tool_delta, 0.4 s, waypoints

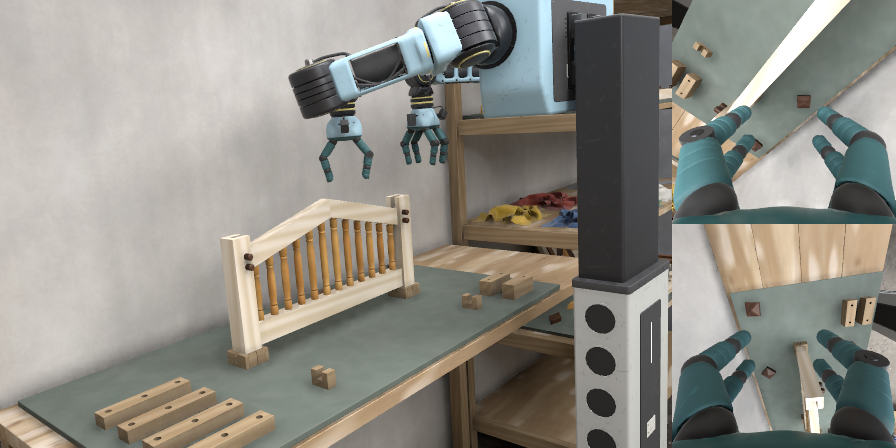R 226 155 1702, 0 100 0, 64 0 -77, 68, tips 18 -42 131, 19 42 131, -19 42 131, -19 -42 131. L 14 155 1485, 0 100 0, -100 0 -1, 68, tips 18 42 131, 19 -42 131, -19 -42 131, -19 42 131. Base. Camera 485, -1 18 98, 100 8 0

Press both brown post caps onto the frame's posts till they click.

R499500500500500500501t500500500i500500500m500500500r500500500 L500500500500500500501t500500500i500499500m500500500r500500500 B509499501
